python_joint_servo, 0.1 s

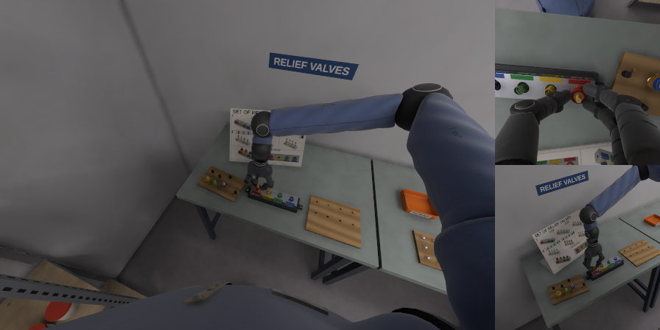R joints 84 20 -106 109 -75 -12 100, 627 12 76, 0 0 -100, 21 98 0, 19, tips 0 -22 176, 15 19 178, -15 20 178. Torso joints 864. Base. Camera 134 5 825, 63 8 -77, 12 -99 0
arm.servo_j([1.463, 0.355, -1.843, 1.895, -1.307, -0.202, 1.742])
arm.gripper.move(0.019)
arm.move_thumb(0.000, -0.022, 0.176)
arm.move_index(0.015, 0.019, 0.178)
arm.move_middle(-0.015, 0.020, 0.178)
torso.move(0.864)
base.move(0.000, 0.000, 0.000)

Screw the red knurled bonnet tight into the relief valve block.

arm.servo_j([1.439, 0.361, -1.811, 1.897, -1.337, -0.224, 2.177])
arm.gripper.move(0.005)
arm.move_thumb(0.000, -0.014, 0.173)
arm.move_index(0.015, 0.012, 0.175)
arm.move_middle(-0.015, 0.013, 0.176)
